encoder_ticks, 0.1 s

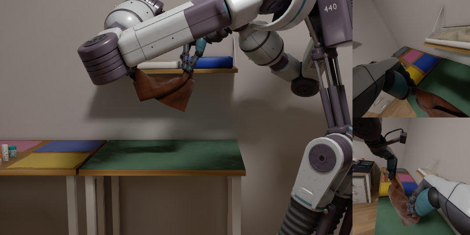R joints 52 35 -45 142 28 -91 69, 521 4 1120, 14 36 -92, 98 9 19, 0, tips 20 49 154, 30 60 154, 6 66 155. L joints 67 47 -49 123 40 -97 76, 656 173 1112, 5 -14 -99, -95 -31 0, 0, tips 21 -49 154, 30 -63 155, 6 -59 154. Torso joints 540. Base. Camera -784 1398 1202, 69 -71 -14, -72 -70 -1
2642,2451,1535,3659,2365,1018,2833,0,20,49,154,30,60,154,6,66,155,2811,2583,1486,3449,2498,941,2908,0,21,-49,154,30,-63,155,6,-59,154,540,0,0,2048

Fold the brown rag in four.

2642,2451,1535,3659,2366,1018,2833,0,22,61,151,29,55,152,6,60,153,2811,2582,1486,3448,2498,941,2908,0,23,-69,147,29,-48,149,6,-55,152,540,0,0,2048
